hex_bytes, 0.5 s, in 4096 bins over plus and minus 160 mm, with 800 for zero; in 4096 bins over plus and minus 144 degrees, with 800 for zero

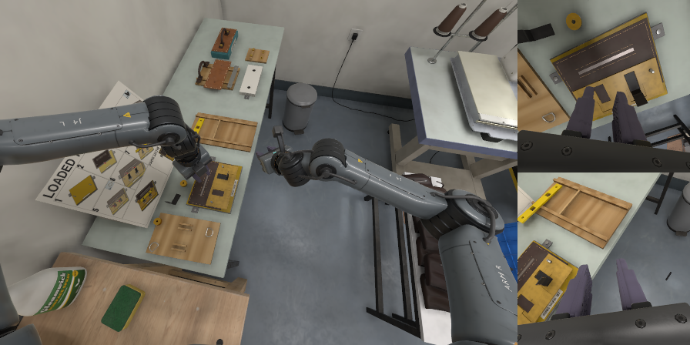R 21 581 334, -34 71 62, 88 0 48, 34. L -193 601 262, 0 100 1, 72 -1 69, 27. Base. Camera 1550, 0 91 41, 100 0 0

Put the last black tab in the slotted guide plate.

800800800800800800A3D9602A68D6800802A72A74800800800
